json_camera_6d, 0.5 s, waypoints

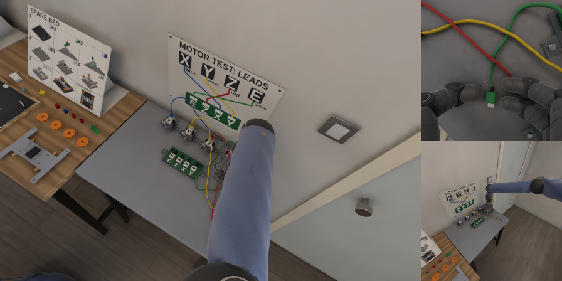R 63 176 894, -14 54 83, -43 -79 44, 25, tips 0 -24 158, 15 23 159, -15 23 160. Base. Camera 838, 15 -53 -83
{"arm": {"position": [0.063, 0.176, 0.894], "rotation": [-0.890, 0.296, -0.347, -0.433, -0.788, 0.438], "gripper": 0.025, "thumb": [0.000, -0.024, 0.158], "index": [0.015, 0.023, 0.159], "middle": [-0.015, 0.023, 0.160]}, "base": [0.000, 0.000, 0.000]}

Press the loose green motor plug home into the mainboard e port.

{"arm": {"position": [0.062, 0.182, 0.904], "rotation": [-0.890, 0.295, -0.346, -0.432, -0.789, 0.438], "gripper": 0.020, "thumb": [0.000, -0.023, 0.159], "index": [0.015, 0.022, 0.160], "middle": [-0.015, 0.022, 0.161]}, "base": [0.000, 0.000, 0.000]}
